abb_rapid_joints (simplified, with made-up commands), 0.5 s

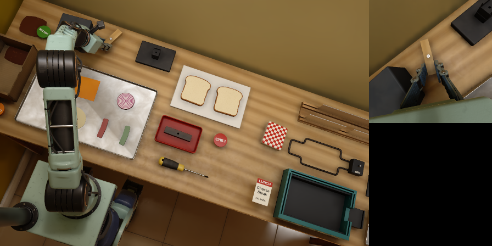R joints -16 46 9 97 -61 30 -83, 629 147 26, 43 -20 -88, -40 -91 1, 25. Torso joints 390. Base. Camera 42 -223 1327, 27 -3 -96, 29 -95 11
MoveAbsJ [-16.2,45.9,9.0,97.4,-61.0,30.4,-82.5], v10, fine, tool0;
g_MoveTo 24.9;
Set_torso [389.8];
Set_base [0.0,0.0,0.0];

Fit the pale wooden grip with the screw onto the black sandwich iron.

MoveAbsJ [-15.3,44.2,10.3,97.6,-59.4,31.9,-84.5], v20, fine, tool0;
g_MoveTo 0.0;
Set_base [0.0,-0.1,0.0];
